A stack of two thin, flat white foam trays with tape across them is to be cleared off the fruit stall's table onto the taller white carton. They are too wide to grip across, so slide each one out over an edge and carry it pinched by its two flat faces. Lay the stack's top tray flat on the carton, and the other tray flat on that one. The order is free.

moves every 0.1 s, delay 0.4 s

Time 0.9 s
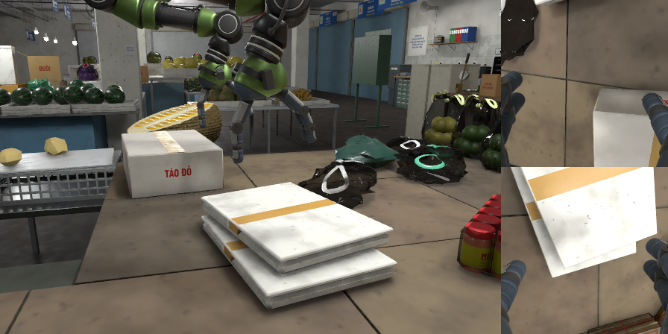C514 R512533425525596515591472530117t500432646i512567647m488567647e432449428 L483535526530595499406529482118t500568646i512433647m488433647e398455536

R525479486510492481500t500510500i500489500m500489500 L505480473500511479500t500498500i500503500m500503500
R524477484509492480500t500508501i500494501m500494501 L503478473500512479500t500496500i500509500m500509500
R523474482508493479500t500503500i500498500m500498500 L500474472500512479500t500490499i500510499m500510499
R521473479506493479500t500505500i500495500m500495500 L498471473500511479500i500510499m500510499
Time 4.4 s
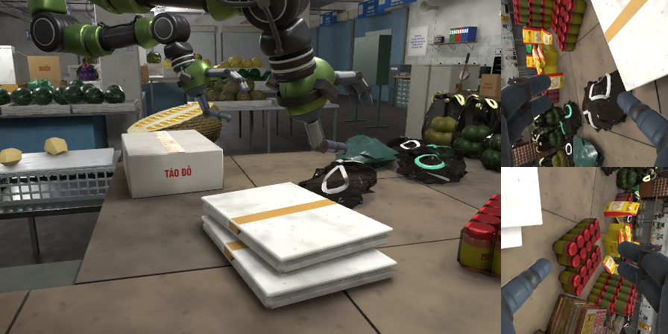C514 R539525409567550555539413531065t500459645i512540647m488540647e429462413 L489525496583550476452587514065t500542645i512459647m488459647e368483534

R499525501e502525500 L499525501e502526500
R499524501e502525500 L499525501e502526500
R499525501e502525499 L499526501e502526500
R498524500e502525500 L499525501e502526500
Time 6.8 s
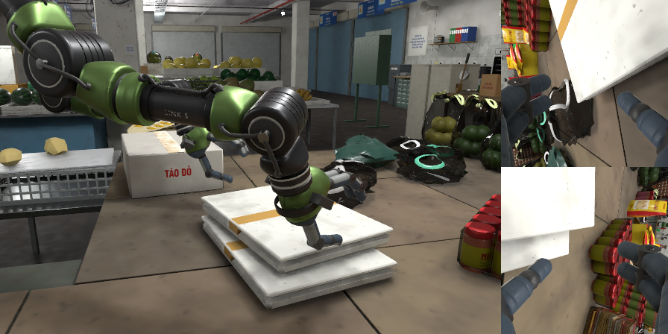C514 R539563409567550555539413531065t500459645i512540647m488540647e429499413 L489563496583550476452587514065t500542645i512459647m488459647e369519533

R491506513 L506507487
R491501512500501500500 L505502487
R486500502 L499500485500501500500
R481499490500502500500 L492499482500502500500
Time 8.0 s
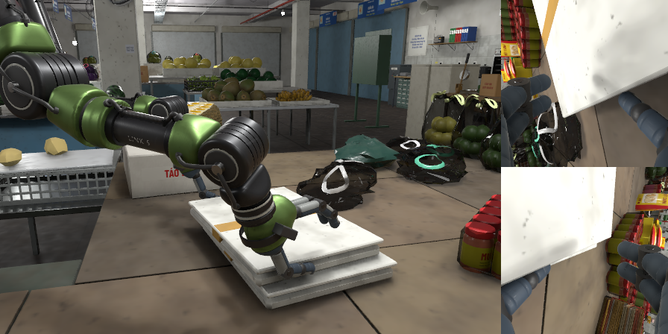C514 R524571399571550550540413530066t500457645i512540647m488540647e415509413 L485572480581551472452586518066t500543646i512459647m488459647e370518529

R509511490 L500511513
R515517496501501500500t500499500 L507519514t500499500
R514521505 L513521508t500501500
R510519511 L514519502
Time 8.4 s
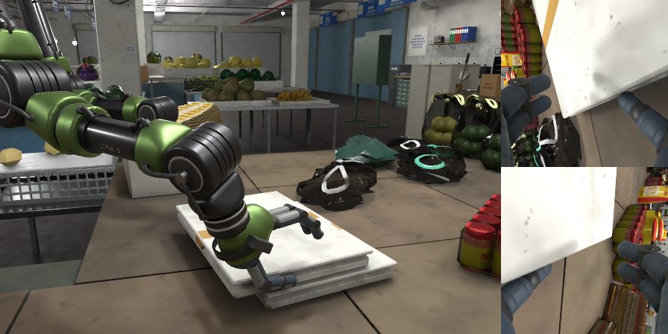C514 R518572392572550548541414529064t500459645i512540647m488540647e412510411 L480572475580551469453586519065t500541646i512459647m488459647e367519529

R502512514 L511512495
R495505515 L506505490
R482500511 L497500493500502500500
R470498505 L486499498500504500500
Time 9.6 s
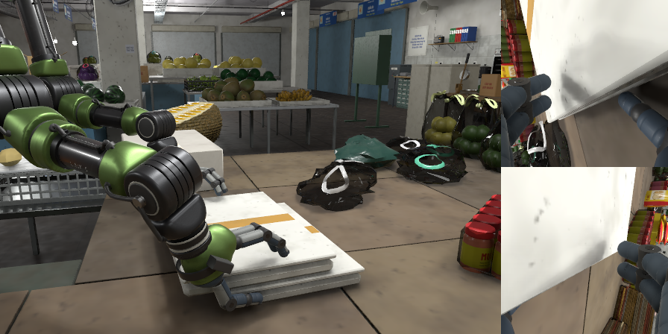C514 R497580394572551548541414530067t500456645i512540647m488540647e395518418 L471580479575551459456586525066t500543645i512459647m488459647e361521533

R430500506t500504500 L462499502498510500500t500497500
R430500507503499501500t500505500 L462499502498510500500
R430500507 L462499502498510500500
R431500508 L462499502498510499500t500496501
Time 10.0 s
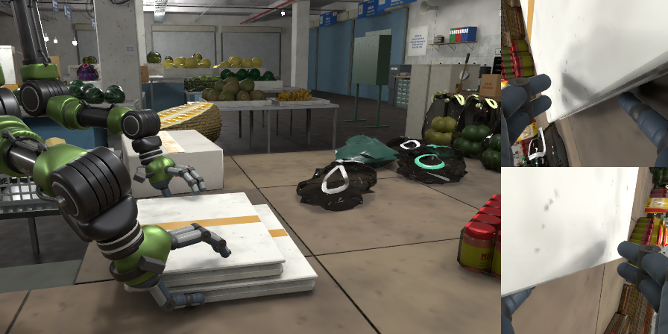C514 R474580394572550548540414531066t500457645i512540647m488540647e378522427 L458580481570551451459586530067t500543645i512459647m488459647e350523539

R431500508t500506500 L462499501498510499500
R431500509 L462499500498510500500
R431500509502499500500 L462499500497509500500
R431500510t500507500 L462499499497509500500t500495500
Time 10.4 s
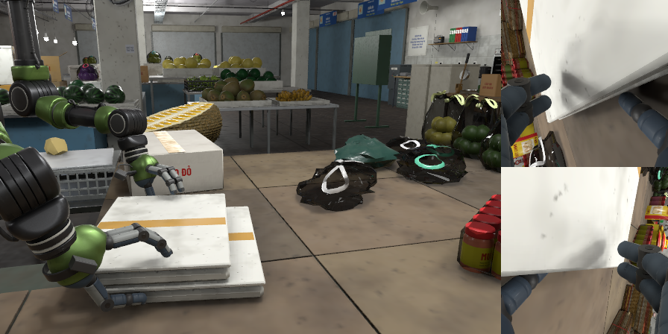C514 R451580394571551549540414530066t500457645i512540647m488540647e367523438 L445580482564551443463586535066t500543645i512459647m488459647e340523543

R432501510 L462500499498510500500
R434501511 L463500498498510500500
R444500510t500508500 L468499498498508500500
R456500510503499501500 L474499498498506500500t500495500
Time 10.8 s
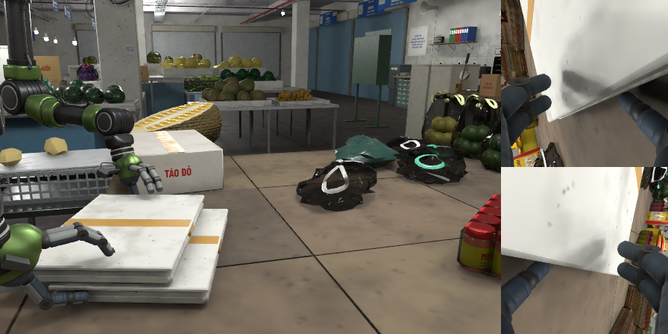C514 R427580395571551549540414531067t500457645i512540647m488540647e363521451 L433580483557551436466586539066t500543646i512459647m488459647e331522548

R473500508 L484499497498504500500
Lt500494500
Rt500509500
hold
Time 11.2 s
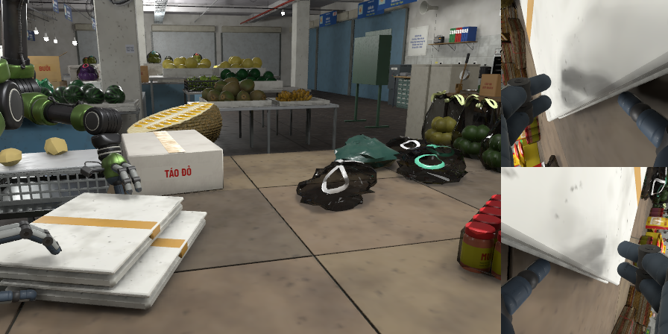C514 R411580397571551549540414531066t500457646i512540647m488540647e367520459 L423580484552551432470586542066t500543646i512459647m488459647e323520551

Rt500510500
hold
hold
Lt500493499
Rt500510500
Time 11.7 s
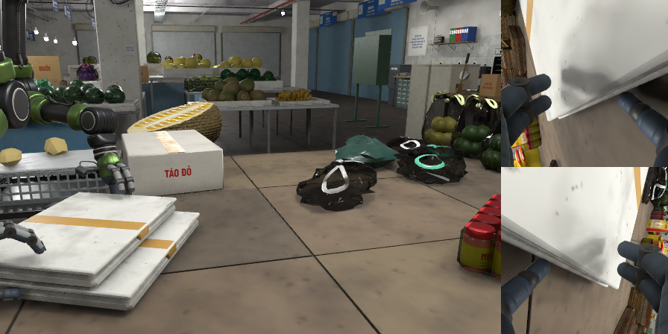C514 R407580397570551549541414532066t500457646i512540647m488540647e368520459 L421580484550552431471586543066t500543646i512459647m488459647e322520552

Rt500511499
Lt500493500
hold
hold
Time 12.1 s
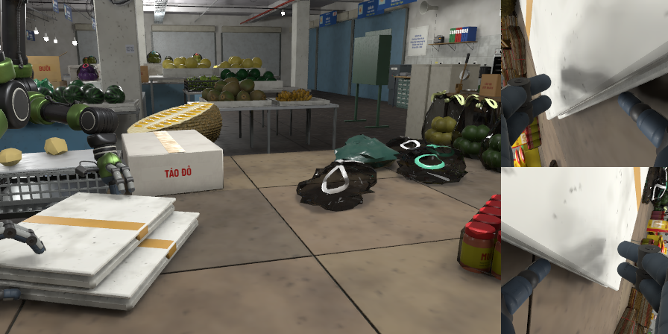C514 R407580397570551549541414532066t500457646i512540647m488540647e368520459 L421580484550552431471586543066t500542645i512459647m488459647e322520552

Lt500492500
hold
hold
hold
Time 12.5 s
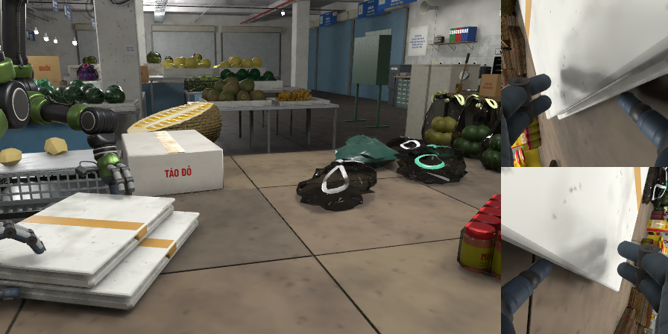C514 R407580397570552549541414532065t500459645i512540647m488540647e368520459 L421580484550552431471586543066t500543645i512459647m488459647e322520552

hold
hold
Lt500491500
hold
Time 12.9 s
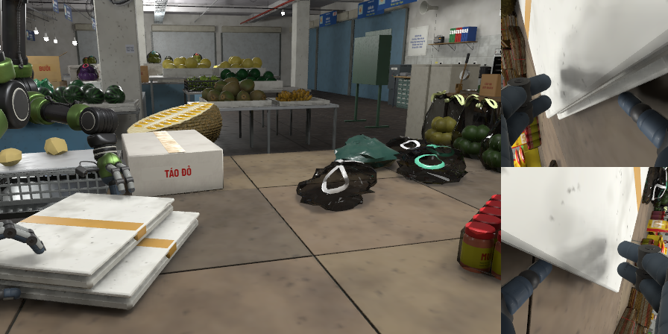C514 R407580397570552549541414532065t500459645i512540647m488540647e368520459 L421580484550552431471586543066t500542645i512459647m488459647e322520552

Lt500491501
hold
hold
hold
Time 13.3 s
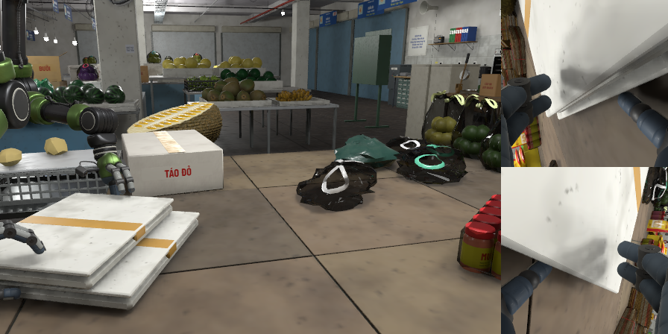C514 R407580397570552549541414532065t500459645i512540647m488540647e368520459 L421580484550552431471586543066t500542645i512459647m488459647e322520552

hold
Lt500492499
hold
hold
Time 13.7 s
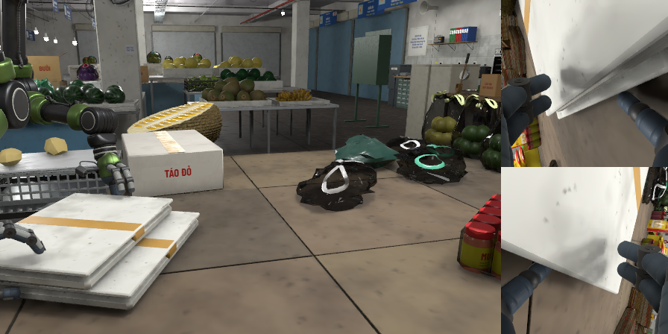C514 R407580397570552549541414532065t500459645i512540647m488540647e368520459 L421580484550552431471586543065t500542646i512459647m488459647e322520552

hold
Rt500509500
hold
hold
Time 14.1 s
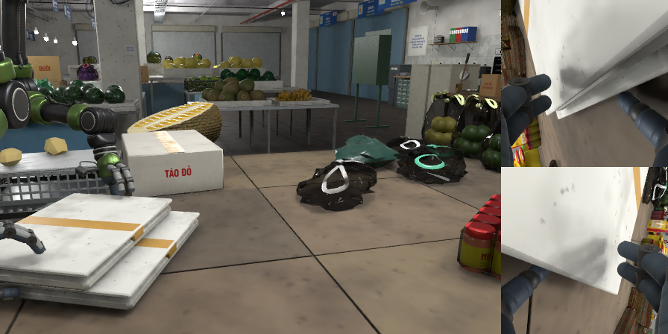C514 R407580397570552549541414532065t500459645i512540647m488540647e368520459 L421580484550552431471586543065t500542646i512459647m488459647e322520552

hold
hold
hold
Rt500510499
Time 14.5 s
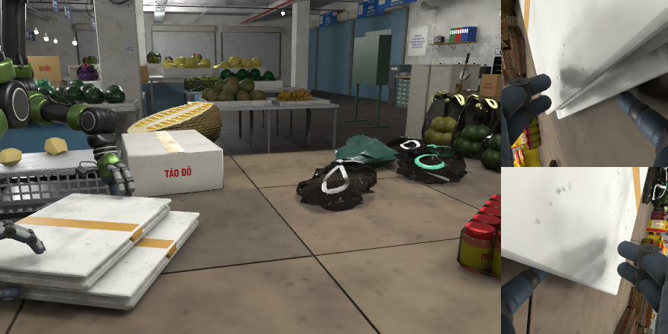C514 R407580397570552549541414532065t500458646i512540647m488540647e368520459 L421580484550552431471586543065t500542646i512459647m488459647e322520552

hold
Rt500511499 Lt500492499
hold
hold
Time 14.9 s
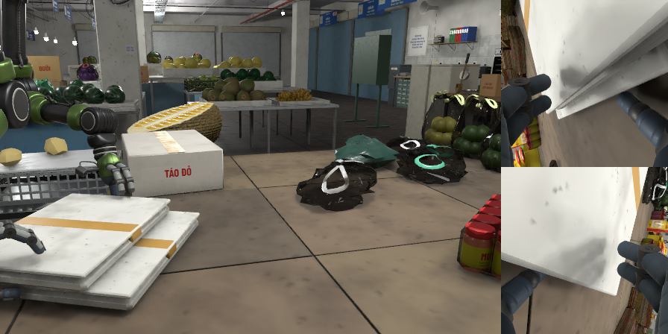C514 R407580397570552549541414532065t500458646i512540647m488540647e368520459 L421580484550552431471586543065t500542646i512459647m488459647e322520552

hold
hold
hold
hold
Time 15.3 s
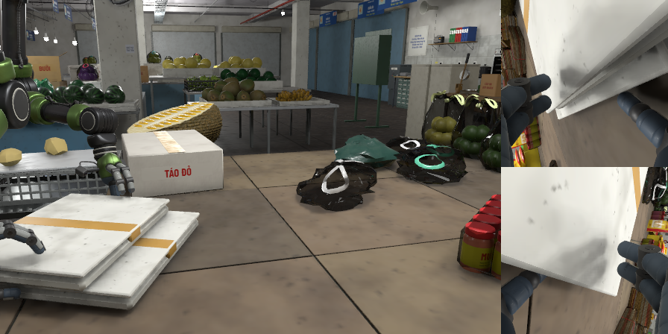C514 R407580397570552549541414532064t500459645i512540647m488540647e368520459 L421580484550552431471586543065t500542645i512459647m488459647e322520552

hold
hold
Rt500509500 Lt500491500
hold
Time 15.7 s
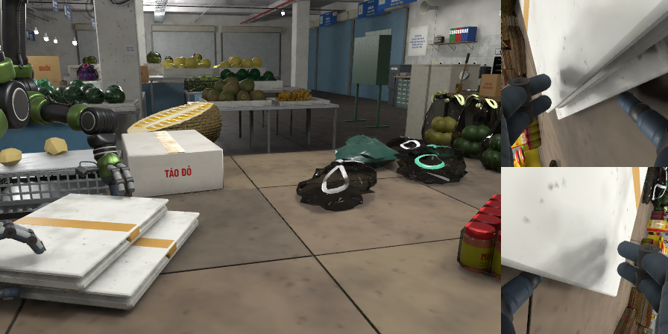C514 R407580397570552549541414532064t500459645i512540647m488540647e368520459 L421580484550552431471586543065t500542645i512459647m488459647e322520552

hold
hold
hold
hold
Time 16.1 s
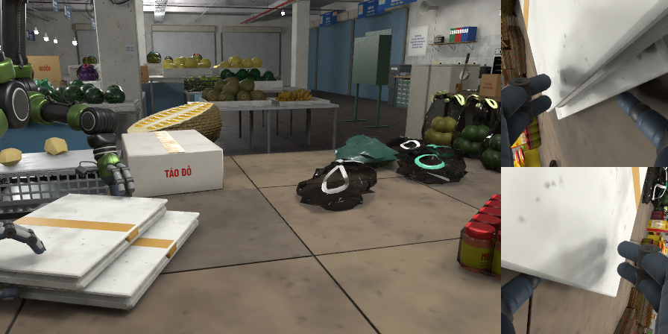C514 R407580397570552549541414532065t500458646i512540647m488540647e368520459 L421580484550552431471586543065t500542645i512459647m488459647e322520552

hold
hold
Rt500511499
hold
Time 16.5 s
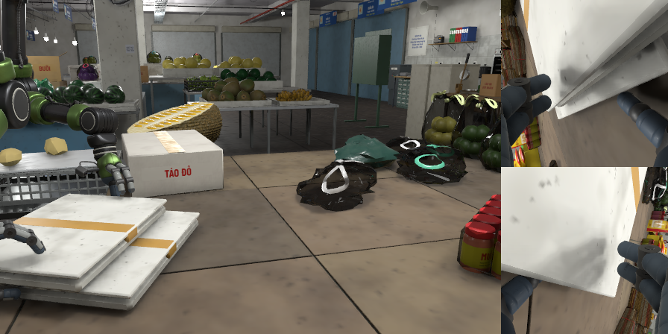C514 R407580397570552549541414532065t500458646i512540647m488540647e368520459 L421580484550552431471586543065t500542645i512459647m488459647e322520552

hold
hold
hold
hold
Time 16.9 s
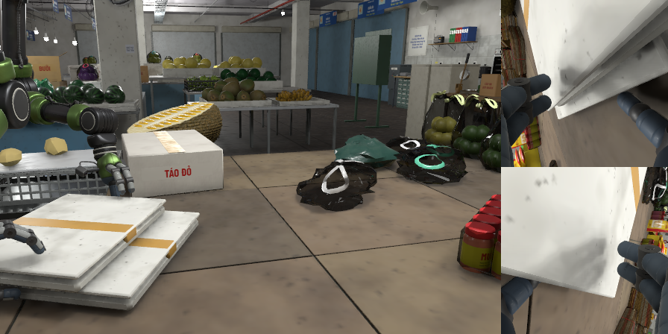C514 R407580397570552549541414532065t500459645i512540647m488540647e368520459 L421580484550552431471586543065t500542645i512459647m488459647e322520552

hold
hold
hold
hold
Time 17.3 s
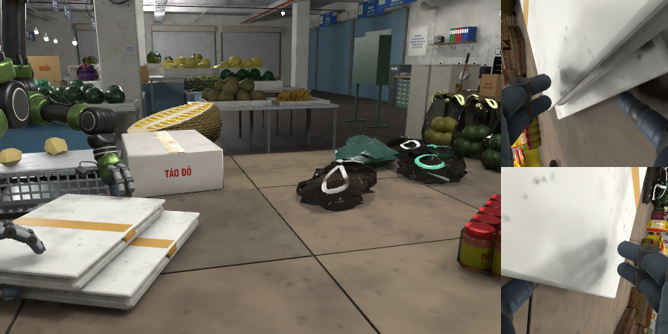C514 R407580397570552549541414532064t500459645i512540647m488540647e368520459 L421580484550552431471586543065t500542645i512459647m488459647e322520552

hold
Lt500491500
hold
Rt500509500
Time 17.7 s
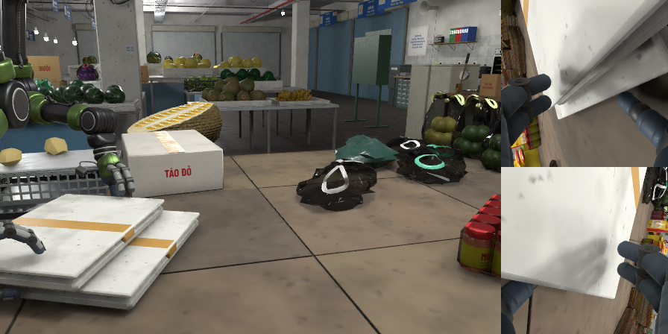C514 R407580397570552549541414532064t500459645i512540647m488540647e368520459 L421580484550552431471586543065t500542645i512459647m488459647e322520552

hold
hold
hold
R499500498 L497498504
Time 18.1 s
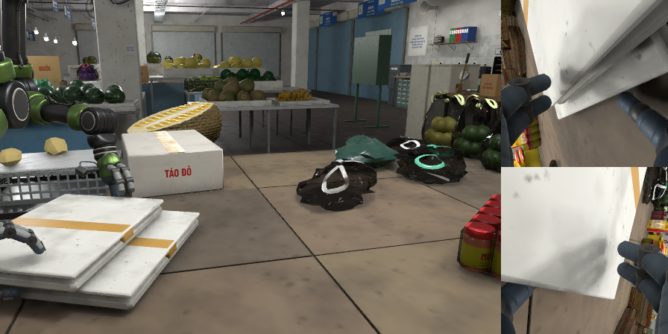C514 R407580397570552549541414532064t500459645i512540647m488540647e368520459 L421580484550552431471586543065t500542646i512459647m488459647e322520552

R498500489 L493498512
R501495477t500509499 L480498516
R506488468 L464499517t500501500i500501500m500501500
R519475469t500501500 L448499512t500506500
R532466477t500499500 L438498507t500507500
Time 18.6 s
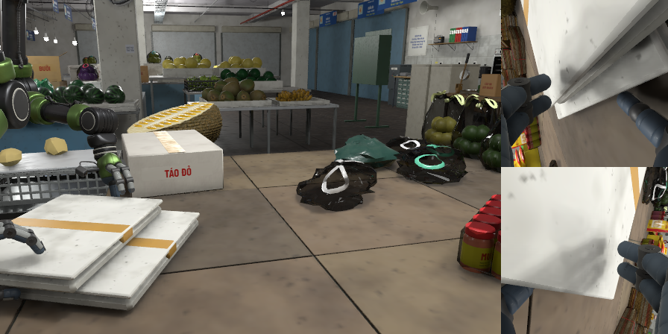C514 R407580396570551550541414531062t500461646i512540647m488540647e368520457 L421580484550551430471586542062t500538646i512459647m488459647e321520552

R545463487500501499500t500493501 L433498505
R552466495501503498500t500492500 L433498503
R551473500 L443500497497501498500
R547480503501503498500 L454501489495501495500
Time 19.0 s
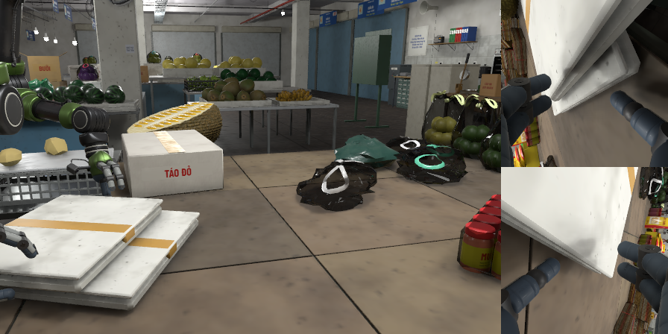C514 R413573386570550551541414529057t500467645i512540647m488540647e368522448 L405580489550550430471586541061t500538646i512460647m488460647e309514560

R544483504501503498500 L464501482493502493500
R548483504501504498500 L474502472490503490500
R554481505501505498500 L484503462487503487500t500501500
R559480505501505498500 L490504453484504484500
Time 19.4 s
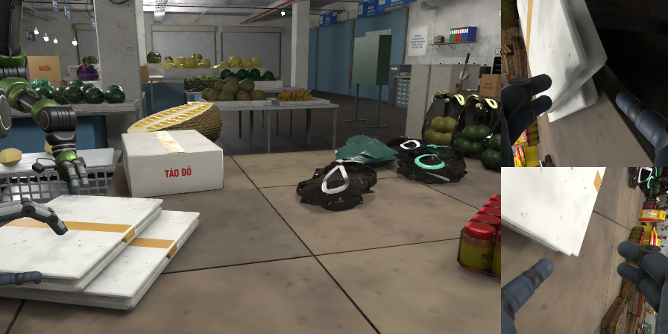C514 R428564385572549549540413528064t500459645i512540647m488540647e367523443 L387580489551549429472587540063t500540645i512460647m488460647e309507582

R561479505501505497500 L492504449483504484500
R561479506501505497500 L492505449483504484500
R561478506501505497500 L493504449483504484500i500499500m500499500
R562478506501504498500 L493504452484504484500
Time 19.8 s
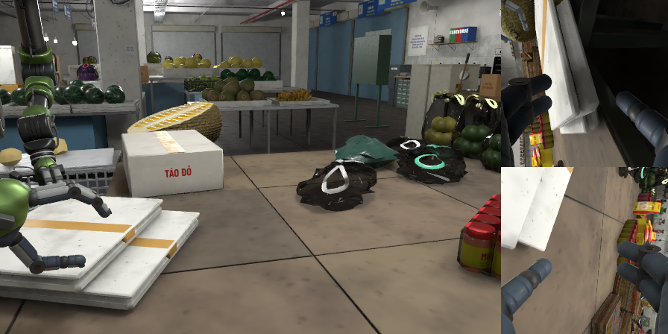C514 R448557387575547546540412525065t500459645i512540647m488540647e367523438 L379580477555530422488595528064t500541645i512460647m488460647e331509590

R562478506501504498500 L494504455486504485500
R562478506501504498500 L495503464489503488500
R561478507501505497500 L496501474492502491500
R561477507501505497500 L498500486495501495500
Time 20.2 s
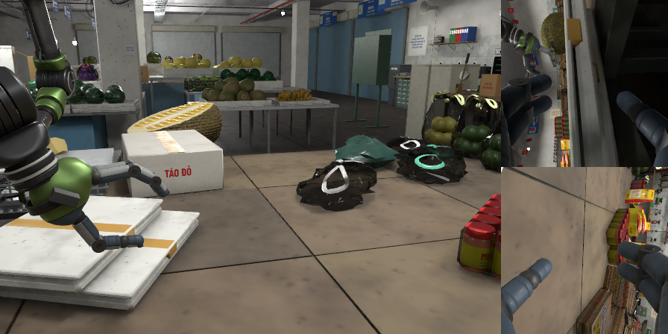C514 R467551389579545542539411522065t500459645i512540647m488540647e373523431 L377581461555506416505599511064t500541645i512460647m488460647e342516577

R561477507501505498500
R561477507501505498500
R561477507501505498500
R561478507501505498500
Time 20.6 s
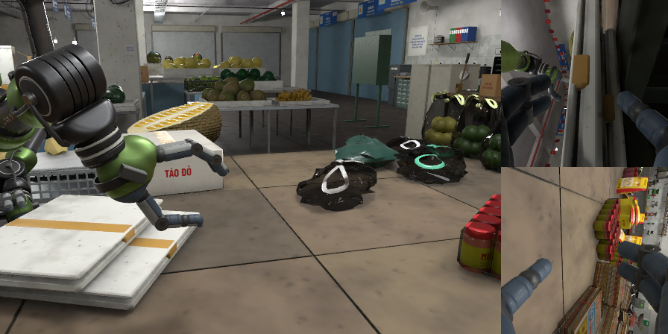C514 R491543391582542538538409519065t500459645i512540647m488540647e384521423 L376582449551487415520598497065t500541645i512459647m488459647e344520566

R561477506501504498500
R557478506501504498500
R553479506501504498500
R541484505500503498500
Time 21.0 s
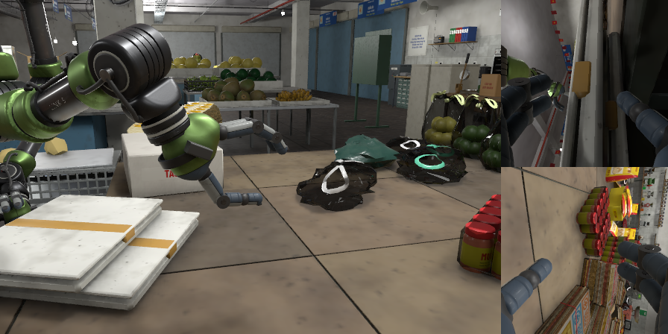C514 R513535393585540534537408515065t500459645i512540647m488540647e399517418 L376582448551486415520598496065t500541645i512459647m488459647e344520565

R529488504500502498500
R515493502
hold
R500497501500501500500
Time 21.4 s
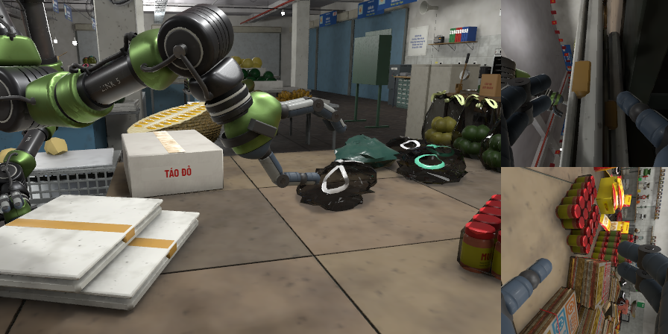C514 R532529395587538531536407513065t500459645i512540647m488540647e413510415 L376582448551487415520598497065t500541645i512459647m488459647e344520565

R499498501
hold
hold
hold
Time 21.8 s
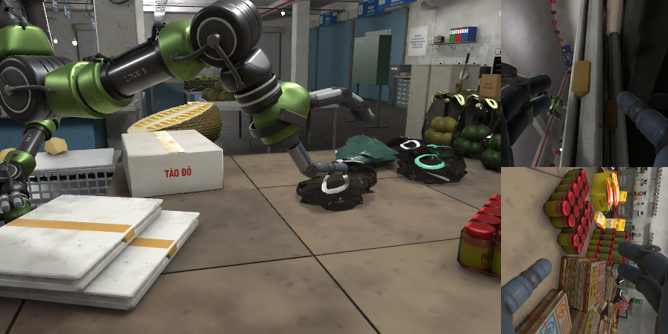C514 R536527395588537530535407512065t500459645i512540647m488540647e416509414 L376582448551486415520598497065t500541645i512459647m488459647e344520565

hold
R499499500
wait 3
L501500494t500498500i500501500m500501500
L503500487t500492499i500506499m500506499
L509499482t500495500i500505500m500505500
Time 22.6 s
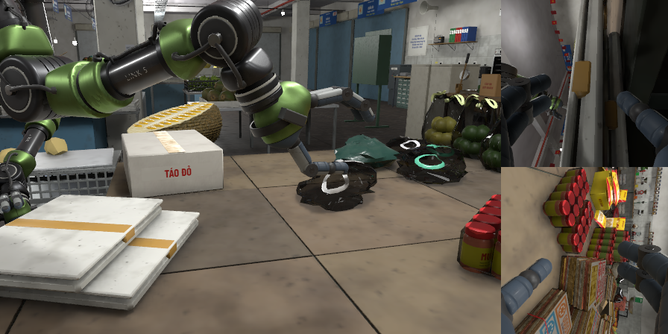C514 R536527395588537530535407512065t500459645i512540647m488540647e416509414 L376582448551487415520598497065t500541645i512459647m488459647e344520565

L514499482500499500500t500495500i500505500m500505500
L517499486t500497500i500505500m500505500
L515500492t500496500i500503500m500503500
L510500497t500488498i500509499m500509499
Lt500497500i500502500m500502500
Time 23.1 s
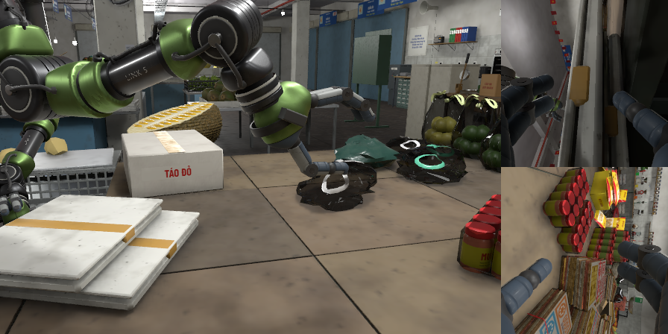C514 R536527395588537530535407512065t500459645i512540647m488540647e416509414 L379582443551486415520598496054t500535645i512464646m488464646e343521561

Lt500502500
Lt500499501i500503501m500503501
hold
Li500505500m500505500
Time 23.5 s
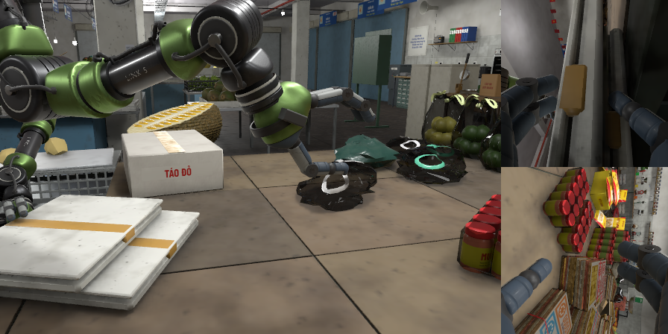C514 R536527395588537530535407512065t500459645i512540647m488540647e416509414 L383582441552486415520598497041t500528644i512470646m488470646e342522558

Lt500496500i500505500m500505500
Lt500495500i500502500m500505500
Lt500501500i500501500m500505500
Lt500501500m500505500
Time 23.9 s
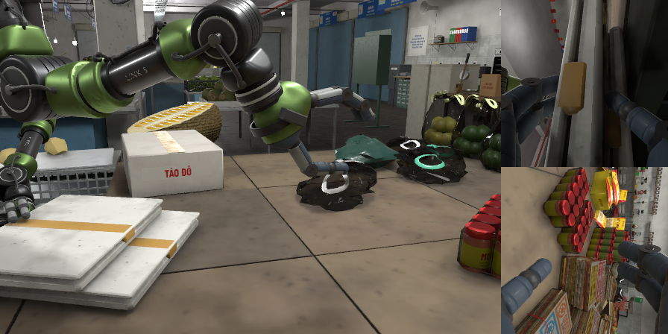C514 R536527395588537530535407512065t500459645i512540647m488540647e416509414 L383582441552486415520598497037t500527645i512473647m488473647e342522558

Lt500495499i500505499m500503499
Lt500484495i500512496m500510496
Lt500476491i500519494m500517494
Lt500474489i500521493m500520492
